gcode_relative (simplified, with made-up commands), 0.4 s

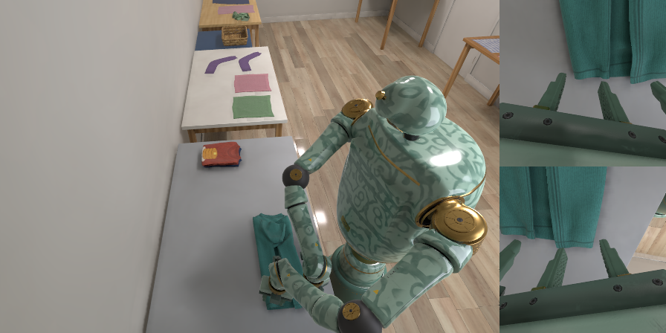R 315 139 62, 3 2 -100, -97 -26 -4, 51. L 443 126 61, 11 -3 -99, -90 43 -11, 50. Base. Camera 575 518 1135, -13 -70 -70, -98 21 -4

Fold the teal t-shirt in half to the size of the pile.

T1 G91 G1 X-0.2 Y0.2 Z-2.4 A0.1 B-0.1 C9.2 S50.6
T2 G91 G1 X5.6 Y1.2 Z-1.6 A-0.2 B2.3 C-9.4 S50.2
